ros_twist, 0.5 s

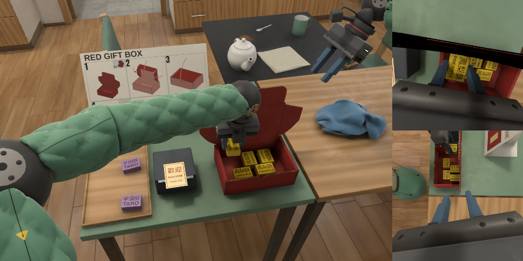R 867 -271 1100, -4 52 -85, 98 17 6, 34. L 831 -23 914, 20 -1 -98, -10 -100 -1, 39. Base. Camera 268 191 1566, 70 -13 -71, -20 -98 -2

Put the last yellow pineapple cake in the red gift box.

right_twist: {linear: {x: -0.001, y: 0.003, z: 0.001}, angular: {x: 0.00, y: 0.00, z: 0.00}}
right_gripper: {position: 0.034}
left_twist: {linear: {x: 0.004, y: -0.012, z: -0.001}, angular: {x: 0.01, y: -0.01, z: 0.07}}
left_gripper: {position: 0.029}
cmd_vel: {linear: {x: 0.000, y: 0.000}, angular: {z: -0.002}}
